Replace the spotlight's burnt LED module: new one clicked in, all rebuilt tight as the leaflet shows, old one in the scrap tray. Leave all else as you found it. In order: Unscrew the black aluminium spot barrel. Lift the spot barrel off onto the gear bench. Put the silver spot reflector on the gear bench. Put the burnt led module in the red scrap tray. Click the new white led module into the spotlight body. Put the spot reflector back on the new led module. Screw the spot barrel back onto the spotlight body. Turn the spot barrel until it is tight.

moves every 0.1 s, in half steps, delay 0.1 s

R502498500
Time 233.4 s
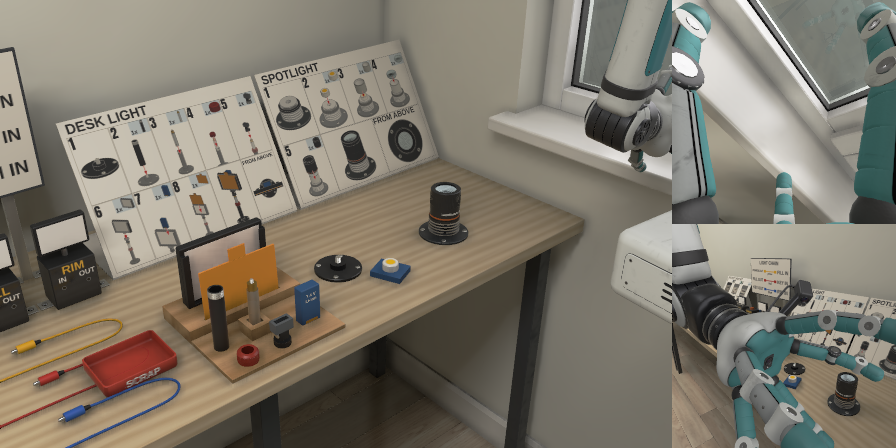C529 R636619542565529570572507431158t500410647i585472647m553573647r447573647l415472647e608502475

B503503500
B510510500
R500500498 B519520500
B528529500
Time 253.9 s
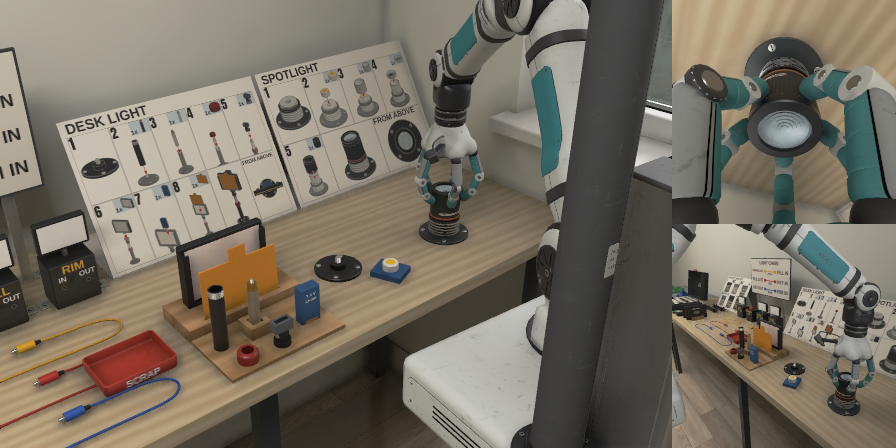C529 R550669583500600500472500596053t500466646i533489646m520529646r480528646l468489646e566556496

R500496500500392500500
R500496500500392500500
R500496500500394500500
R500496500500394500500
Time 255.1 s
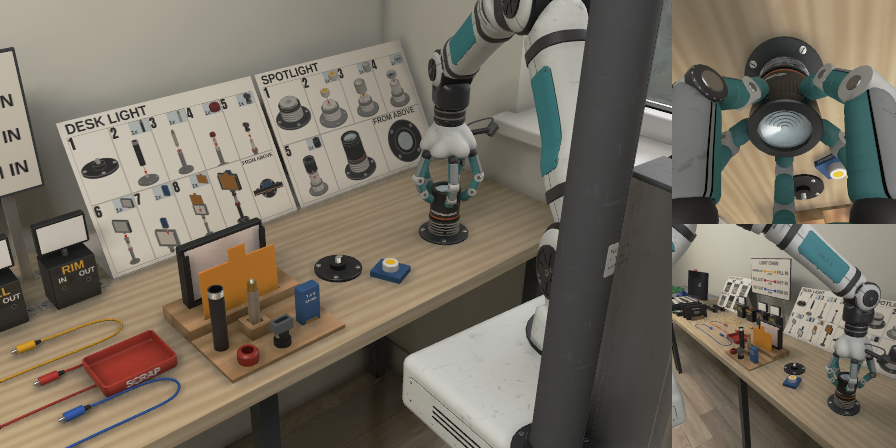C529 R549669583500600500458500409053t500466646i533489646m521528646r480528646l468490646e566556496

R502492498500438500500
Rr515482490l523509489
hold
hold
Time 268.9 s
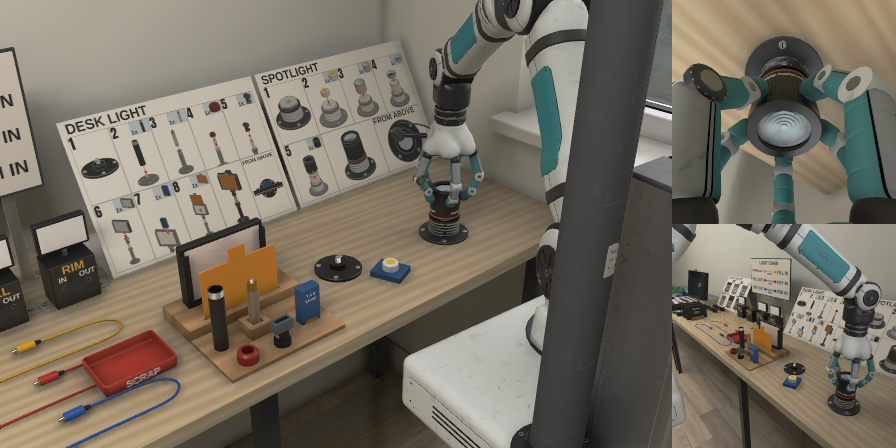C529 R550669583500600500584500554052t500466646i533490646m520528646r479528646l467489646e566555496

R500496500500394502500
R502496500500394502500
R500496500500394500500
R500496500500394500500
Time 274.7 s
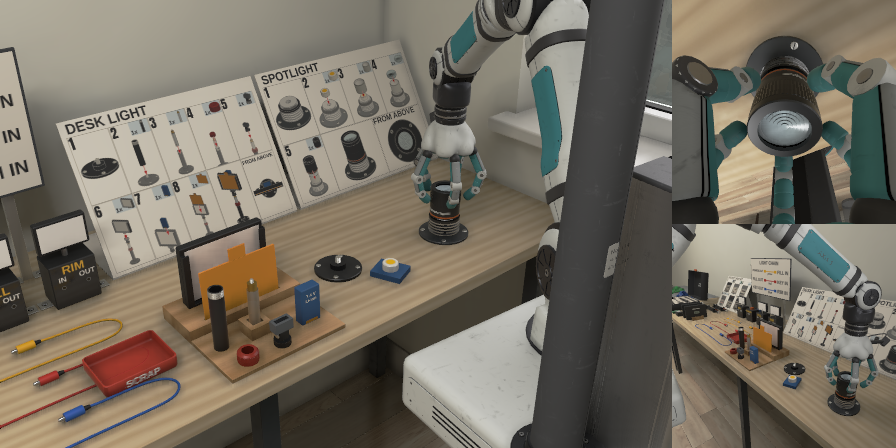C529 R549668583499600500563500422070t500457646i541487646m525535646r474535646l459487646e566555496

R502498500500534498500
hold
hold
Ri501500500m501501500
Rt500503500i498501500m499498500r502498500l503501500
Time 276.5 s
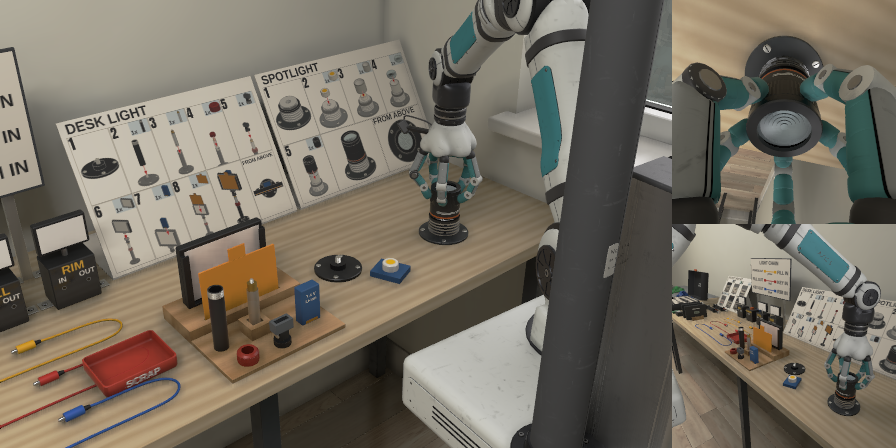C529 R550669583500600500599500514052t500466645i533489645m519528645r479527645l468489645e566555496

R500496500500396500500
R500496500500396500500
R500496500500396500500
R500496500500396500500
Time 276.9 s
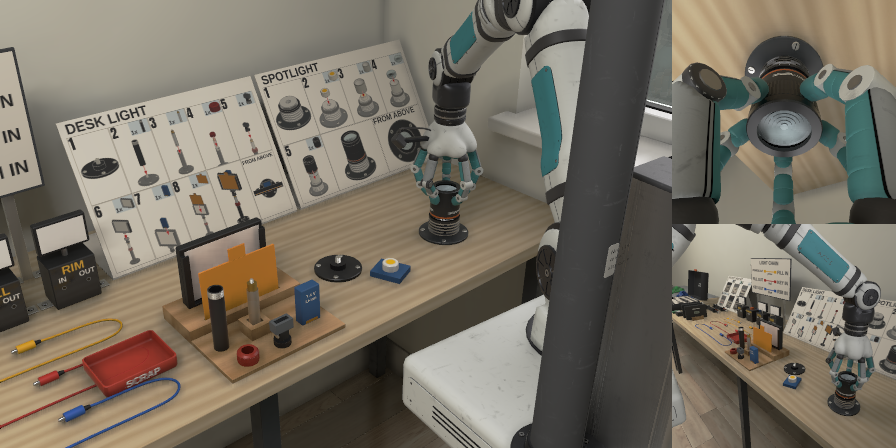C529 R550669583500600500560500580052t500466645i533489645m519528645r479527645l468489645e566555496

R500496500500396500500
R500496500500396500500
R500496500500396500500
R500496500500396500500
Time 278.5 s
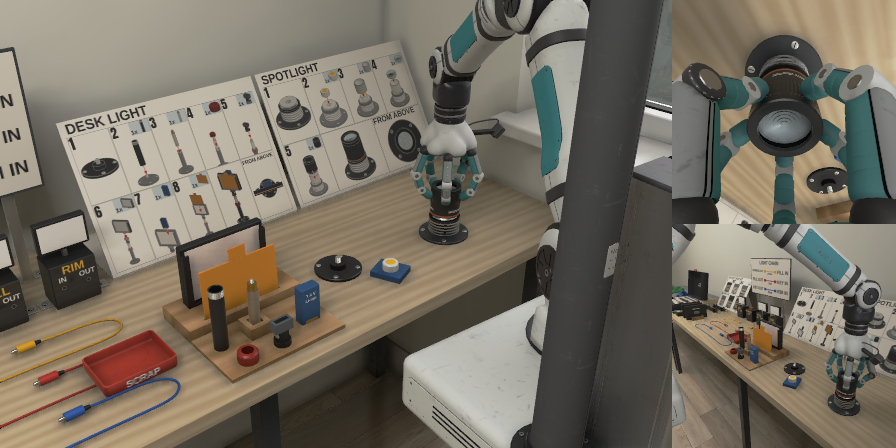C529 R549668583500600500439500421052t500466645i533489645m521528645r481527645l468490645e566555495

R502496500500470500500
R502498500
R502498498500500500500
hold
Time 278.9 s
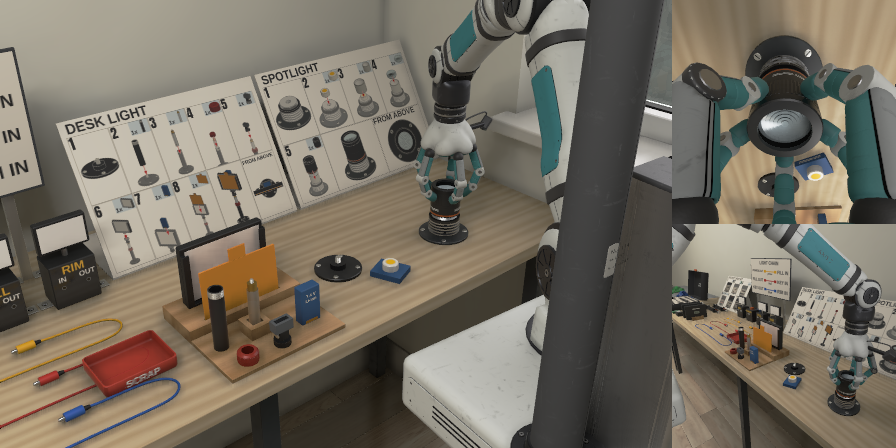C529 R550668583500600500467500405052t500466645i533489645m521528645r481527645l468490645e566555495

R502486498
R500468500
R500442500m481472483l530510484
R500420500
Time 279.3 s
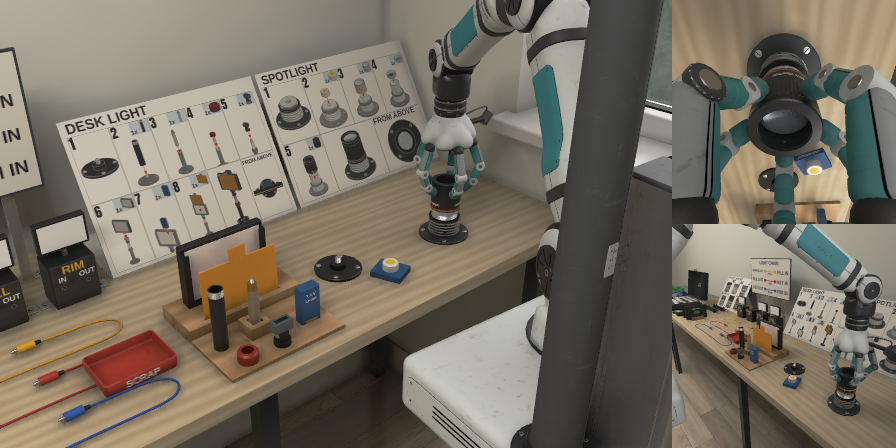C529 R549663583500600500467500406052t500466645i533489645m521528645r481527645l468490645e566554494

R498406502
R495404507
R477424529
R455454555
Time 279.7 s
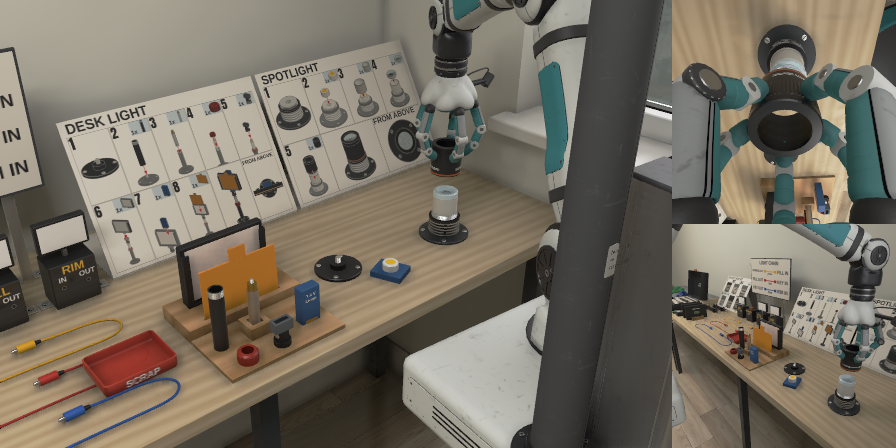C529 R548644584500600500467500406052t500466645i533489645m521528645r480527645l469490645e567551489

R442488572
R440512574
R450542560
R461570544
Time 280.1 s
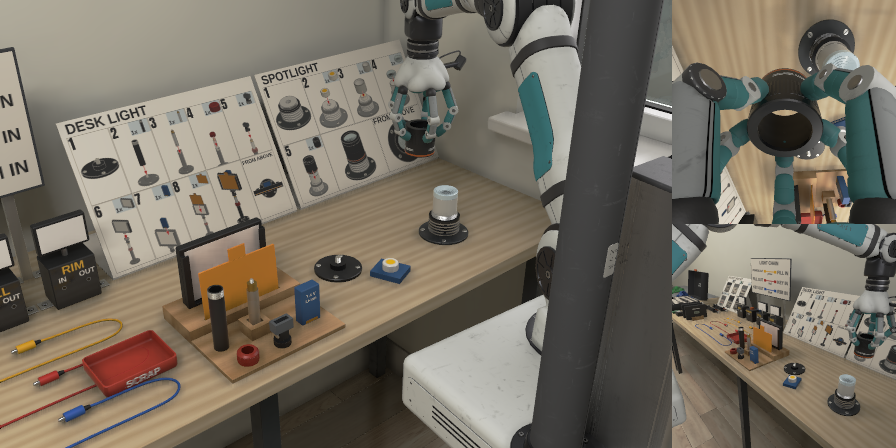C529 R536643600501600499467500406052t500466645i533489645m521528645r480527645l469490645e561560501

R475588529
R485596519
R492596510
R495594505i469513482r519474484l530509484
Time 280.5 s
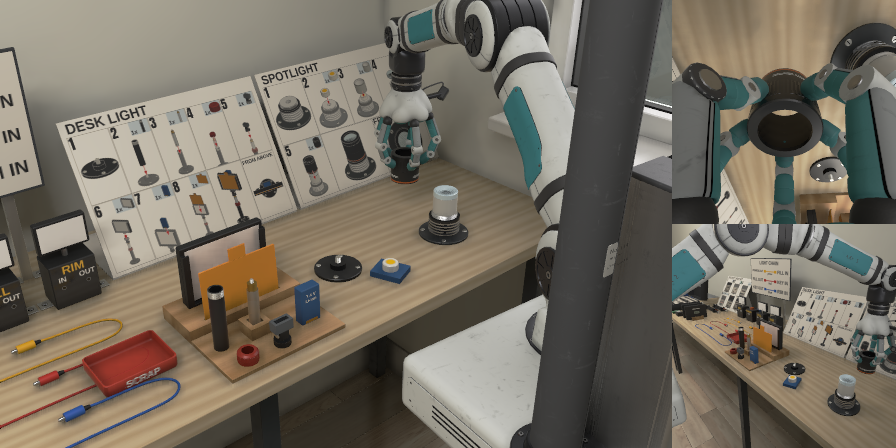C529 R531663606501600499467500406052t500466645i533489645m521528645r480527645l469490645e557572510

R498578502
R500558500
R502534498
R502518498
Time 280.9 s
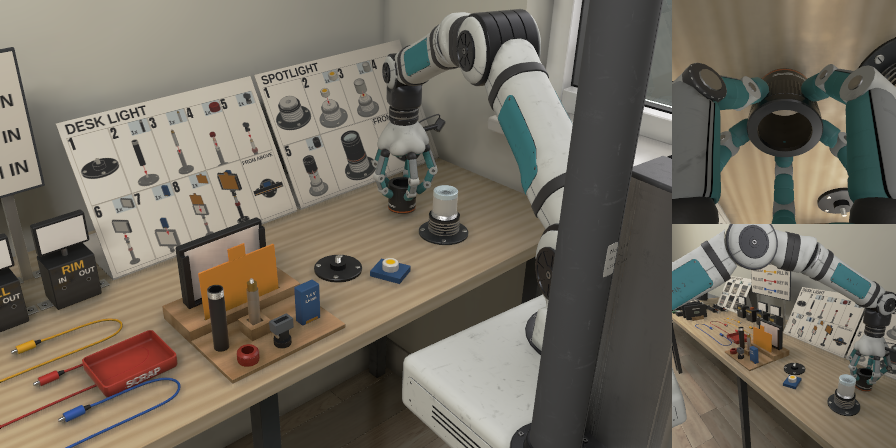C529 R530678607500600500467500406052t500466645i533490645m520528645r480527645l469489645e555578515

R502508498
hold
hold
R502498500
hold
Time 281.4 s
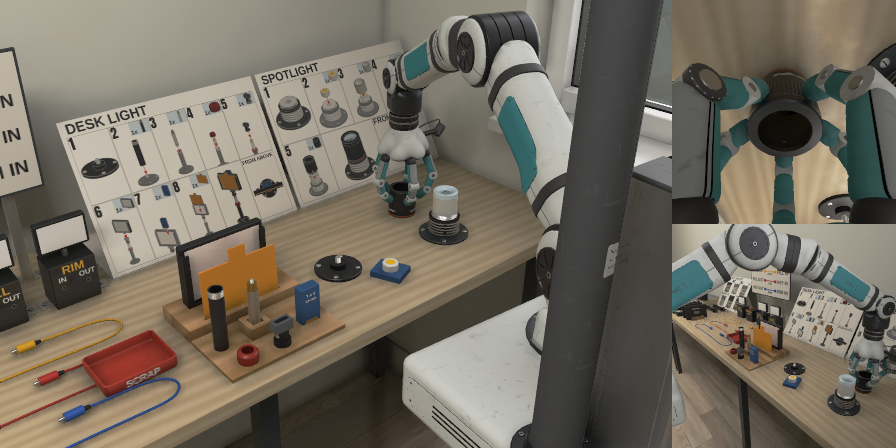C529 R530680606500600500467500406052t500467645i533490645m520528645r480527645l469490645e555579515

Ri468511482
hold
Rt500517493i475509488m486478488r515480489l523508490
R500500498t500506498i491503497m495492497r506493497l508503497
Rt500499500i500501500m500500501r500500501l501500500
Ri501500500m500501500r499500500l499500500
R502502498r500500499
Rt500500499m500500499r500500499
R502500498t500497500i502500500m501501500r499502500l498499500
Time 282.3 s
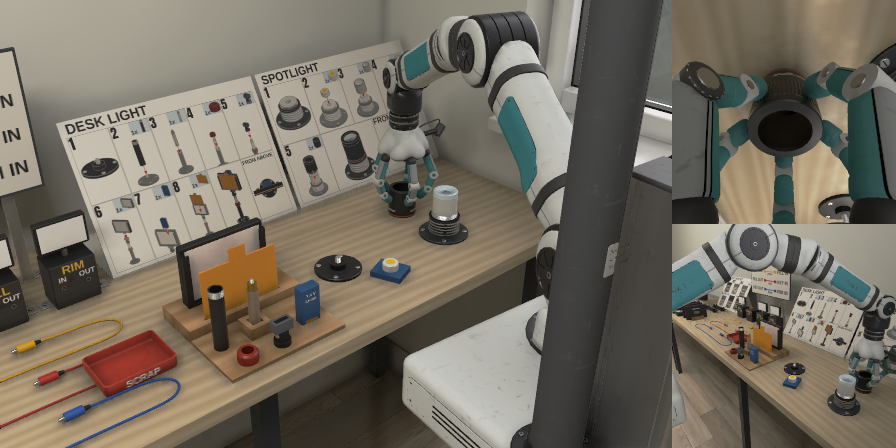C529 R530680607500600500467500406057t500464645i536489646m521530646r479529646l466489646e555579515

R502496498t500496500i503499500m502502500r498503500l497499500
R502488498t500497500
R500470498l497499500
R502450498t500499501m501501501r499502501
R503426495t500498501i501499501m501501501l497499501
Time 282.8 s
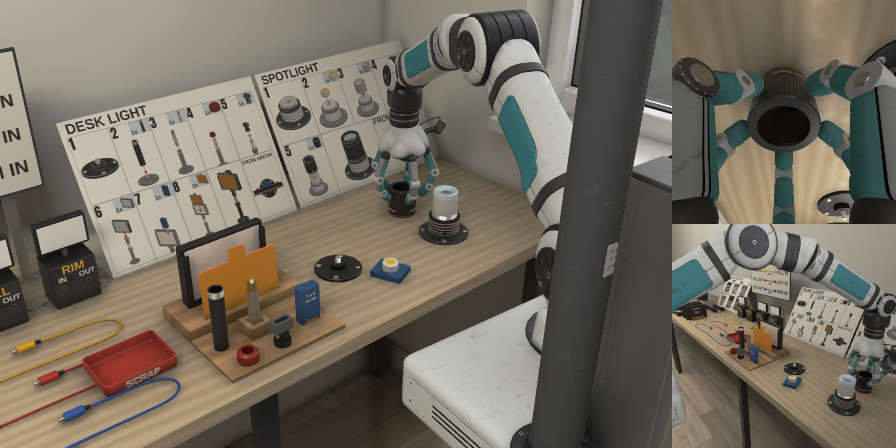C529 R530678606500600500467500406063t500460645i538489646m523532646r477532645l463488646e556578515

R510408488r499502501
R525410471m501501500
R540424452
R553450433
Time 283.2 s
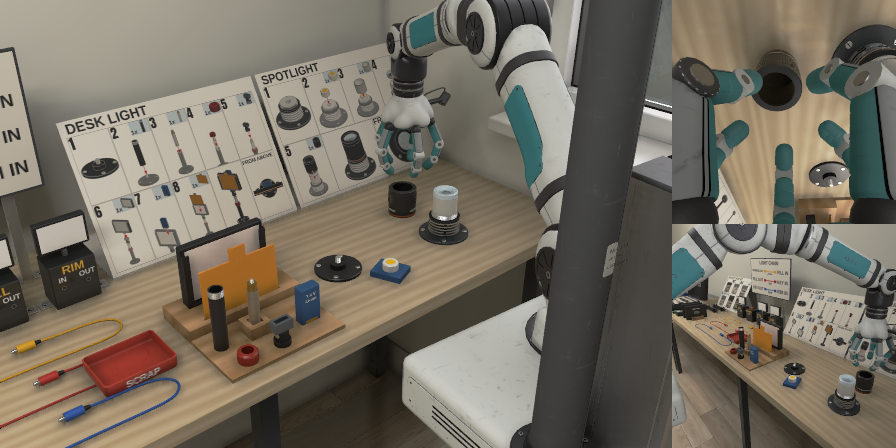C529 R533660604500600500467500406066t500459646i539488647m524533647r476534647l461487647e558569508

R563480423
R565508423
R558530430
R535558457
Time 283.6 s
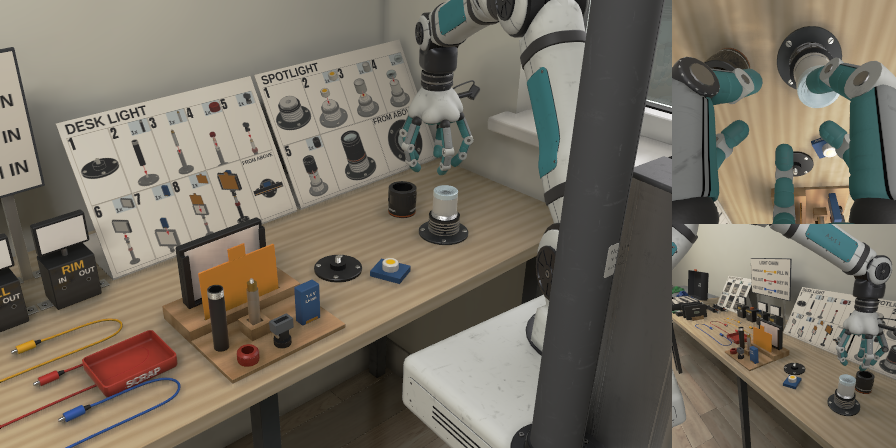C529 R545655588500600500467500406067t500459646i539488647m524534647r476534647l461487647e565555495

R513578483
R502570498
R502546500
R502520498
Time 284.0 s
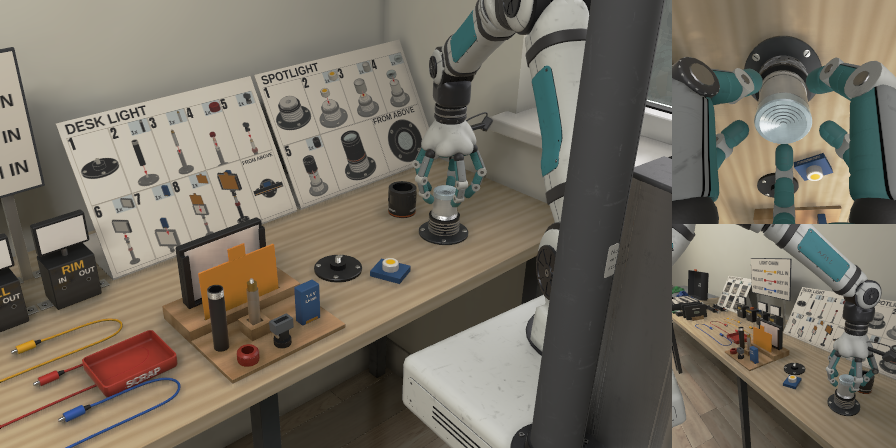C529 R550669583500600500467500406067t500459646i539488647m524534647r476534647l461487647e566556496

hold
hold
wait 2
Rt500503500i496501500m498497500r502497500l503501500
R500496498t500506500i493502500m496494500r504494500l507502500
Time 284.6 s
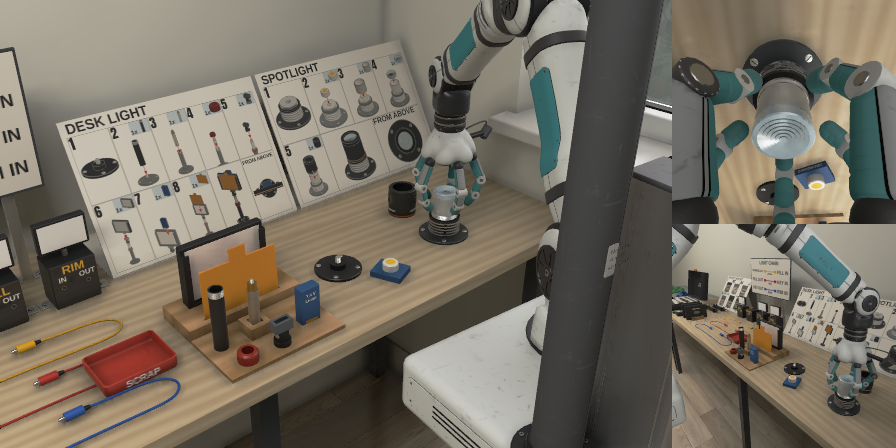C529 R550672583500600500467500406067t500459646i539488647m524534647r476534647l461487647e565556497

Rt500509500i490503500m494492500r506492500l509503500
Rt500510500i489503500m494491500r506491500l511504500
Rt500504501i495501500m497496500r503496500l505502500
Rt500504501i496501500m497496500r503496500l505502500
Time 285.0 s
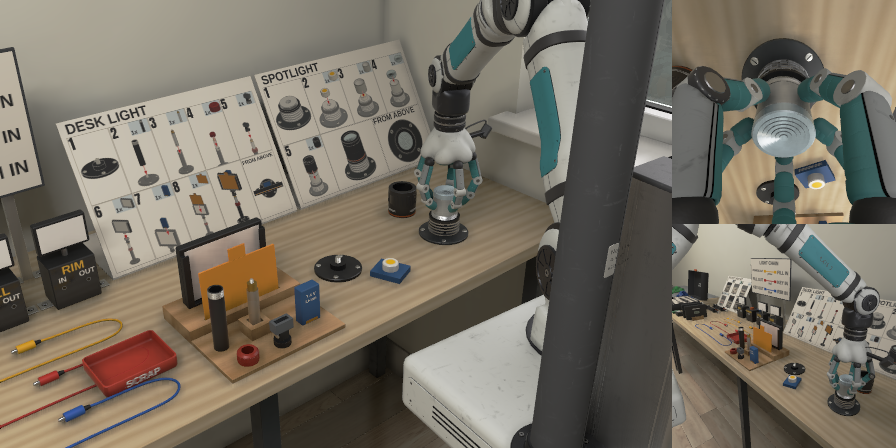C529 R550672583500600500467500406046t500469646i529491647m518525647r482525647l471491647e565556497

Rt500503499i495502498m497496498r503496498l505501498
Rt500509496i487504494m492490495r508489494l513504494
Rt500514493i480506490m488484491r512483490l519506490
Rm489485491r511485491
R502496498i480506490m489484491r512484491l519506491
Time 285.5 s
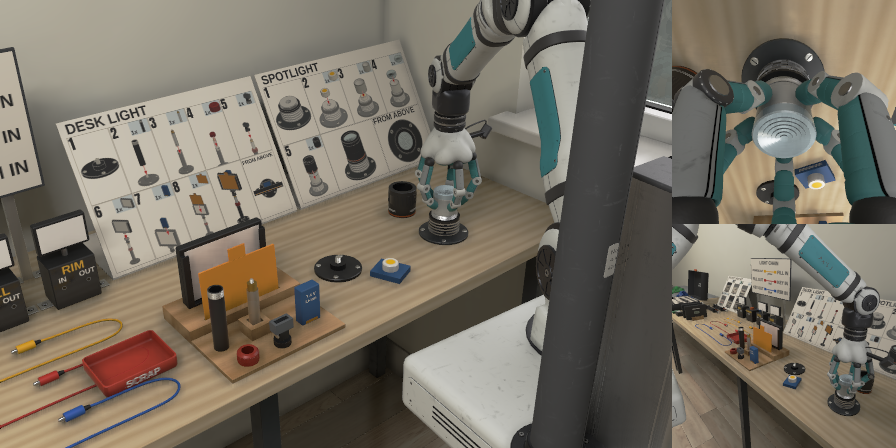C529 R550672583500600500467500406042t500471646i527491646m517523646r483524646l473491646e565556497

R502484498t500513494
R500466500
R498444498
R489432498
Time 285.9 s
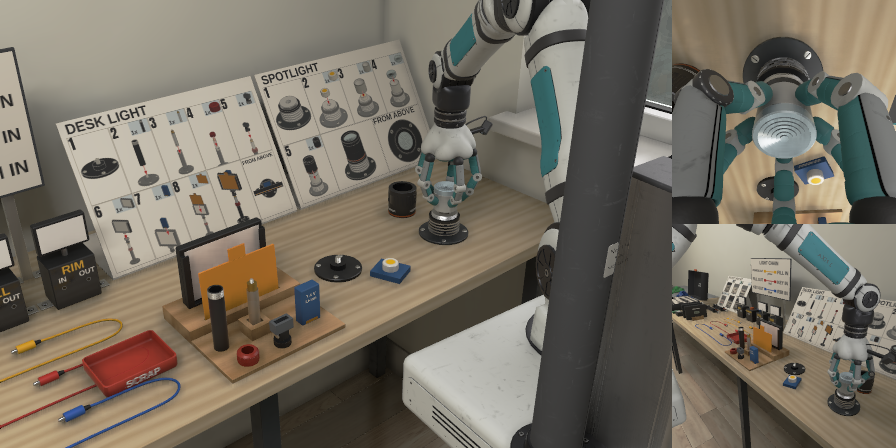C529 R550669583500600500467500406042t500471646i527492646m517523646r483523646l473491646e566555495

R456440494
R423460492
R403480491
R401494490
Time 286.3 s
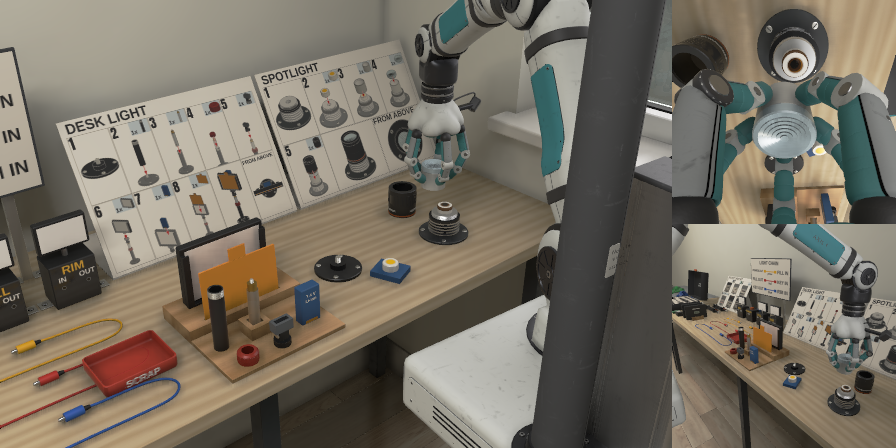C529 R540657582500600500467500406042t500471646i527492646m517523646r483523646l473491646e563553491

R403514489
R411532490
R430558492
R450578493
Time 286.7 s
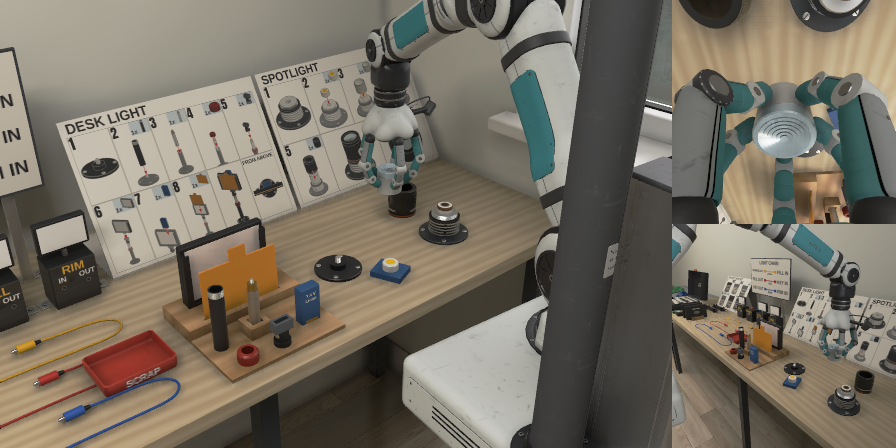C529 R519660580501600500467500406042t500471646i527492646m517523646r483523646l473491646e554556494

R471586495
R485580497
R496562499
R500542498
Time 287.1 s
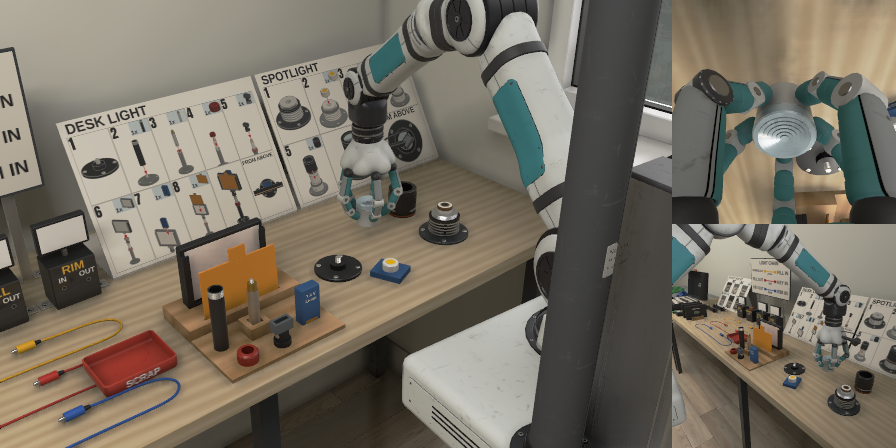C529 R511677579501600500467500406042t500471646i527492646m517523646r483523646l473491646e548563500

R502524498
R502514500
R502506500
hold
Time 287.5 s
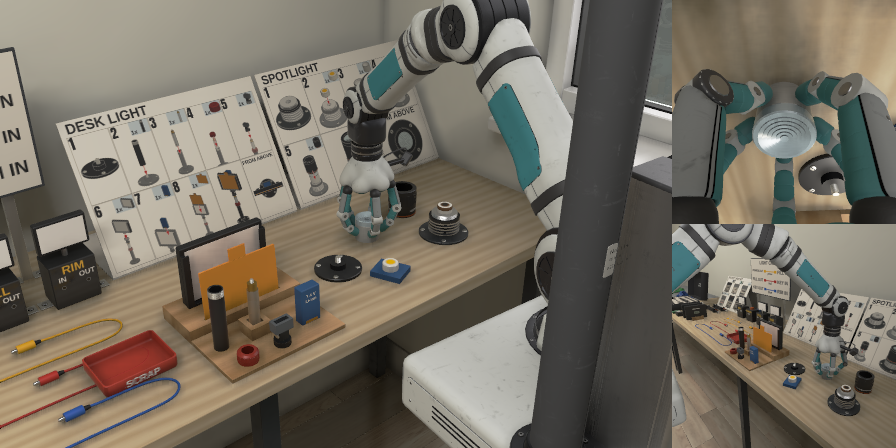C529 R511685579500600500467500406042t500471646i527492646m517523646r483523646l473491646e547566502

hold
Rt500507497i489503496m494492496r507492496l509503496
Rt500501500i499500500m500499500r500499500l501500500
Rt500499500i501500500m500501500r500501500l499500500
hold
Rt500499500m500501500r500500499
R502498500i501500500m501501500r499501500l499500500
R502494500t500495500i505498500m503504500r497504500l495498500
R502486498t500494500i507497500m503504500r496505500l494498500
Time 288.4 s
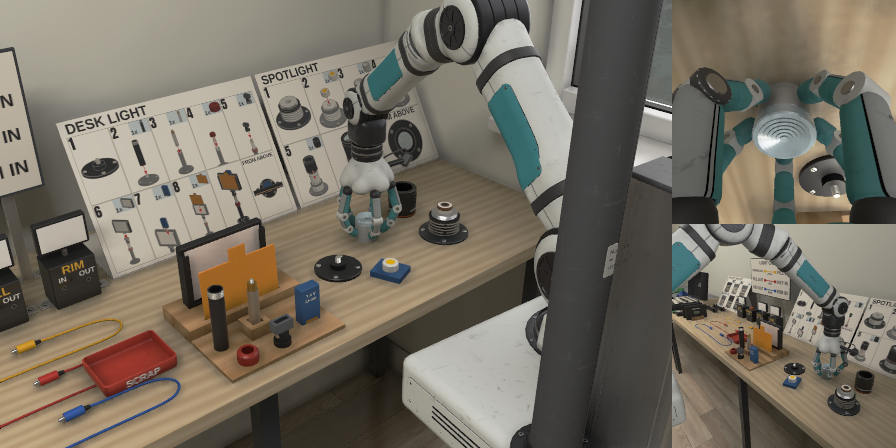C529 R511685579500600500467500406047t500469646i529491647m518525646r482525646l471491646e547566502

R502466498t500496500i505498500r497503500
R504444499i502499500r499501500
R510422500
R523412502
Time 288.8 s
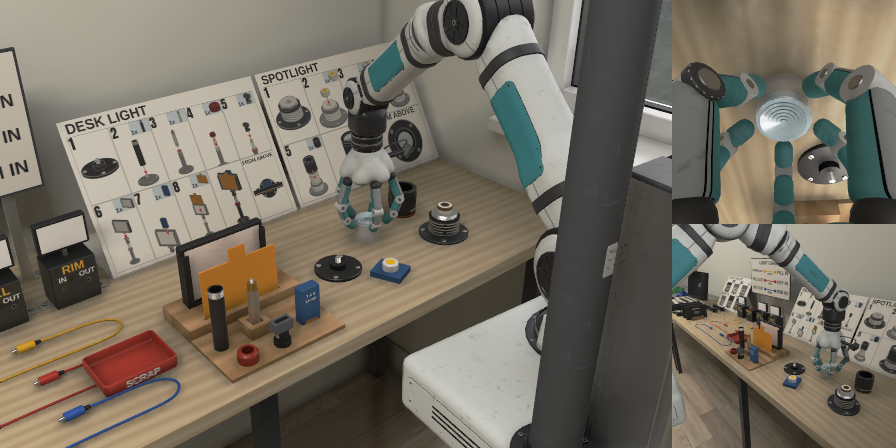C529 R511678579500600500467500406056t500464647i535489647m521529647r478529646l465489646e548563500

R558432504
R591464508
R608486511
R610496511
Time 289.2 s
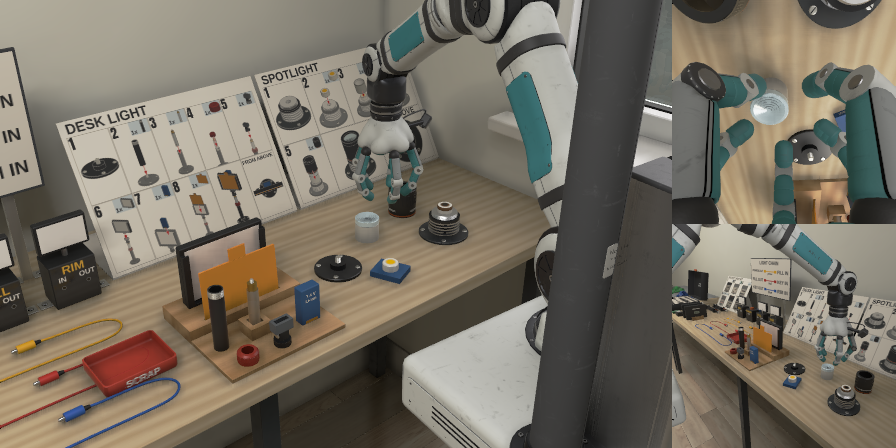C529 R522664580500600500467500406057t500464647i535489647m521529647r478529646l465489646e555557495

R605504509
R595512507
R568520504
R537522501
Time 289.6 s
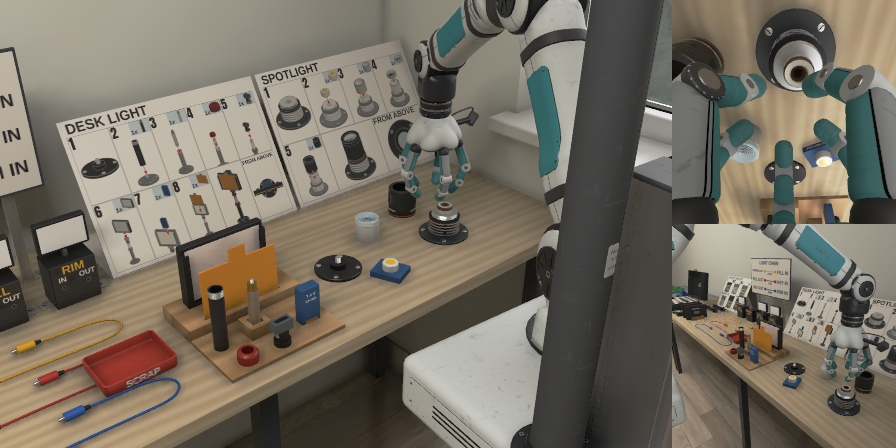C529 R545665582500600500467500406057t500464647i535489647m521529647r478529646l465489646e564555494

R516516499
hold
hold
hold
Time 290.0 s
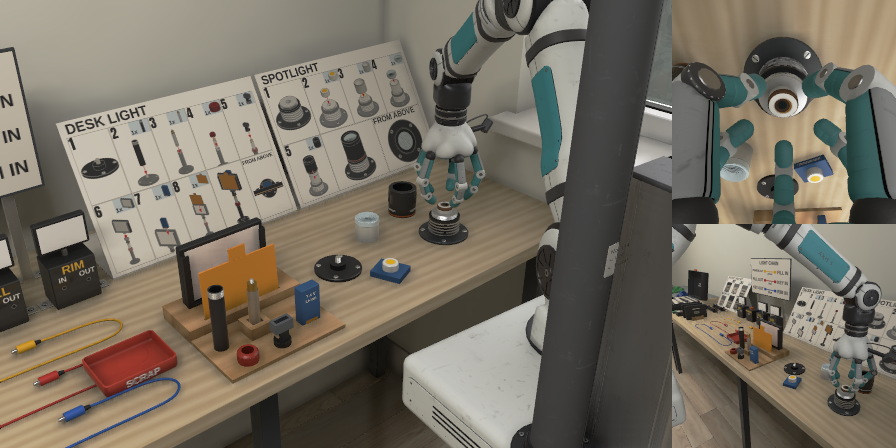C529 R550669583500600500467500406057t500464647i535489647m521529647r478529646l465489646e566555496

R500506498t500503500i497501500m498497500r502498500l503501500
R498514498t500505500i495501500m497496500r502497500l504501500
R500518498t500505500i495501500m497496500r502497500l504501500
R500518498t500505500i495502500m497496500r502497500l504501500
R502516498r502497500l504501500
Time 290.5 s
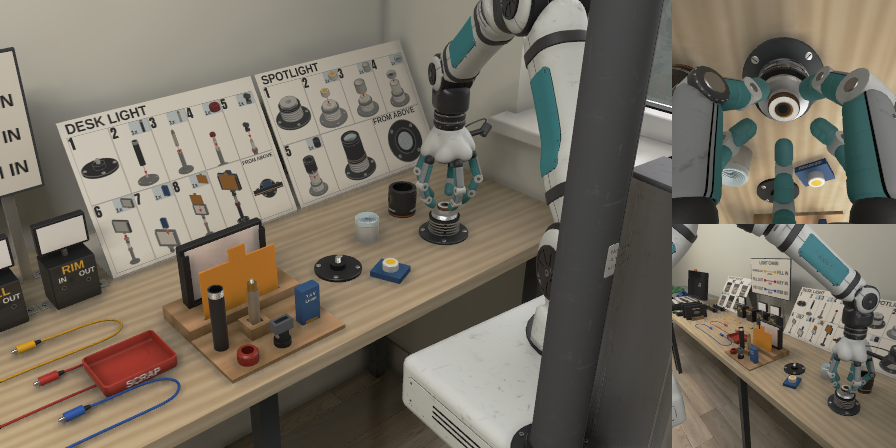C529 R550672583500600500467500406049t500468647i531490647m519526647r480527646l468490646e565556497

R502514500t500502499i497501499m498498499l502501499
R502508500t500506497i491503496m495493496r505493497l508503497
Rt500500501i499500500m500500501r501499500l501500500
Rt500501500i498501500m499498500r501499500l502500500
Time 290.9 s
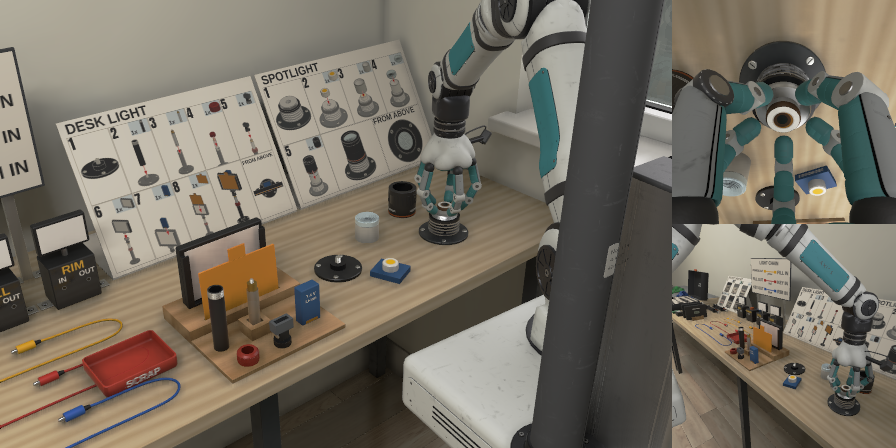C529 R550675583500600500467500406039t500473645i526492645m516522645r483523646l473491645e565557498

Rt500504499i495502498m497495498r503496498l505501498
Rt500501500i501500501m500500501r500501501l499500501
Rt500502502i499500502m499499502r501499502l501501502
R500500498t500505502i497501502m498497502r502497502l503501502
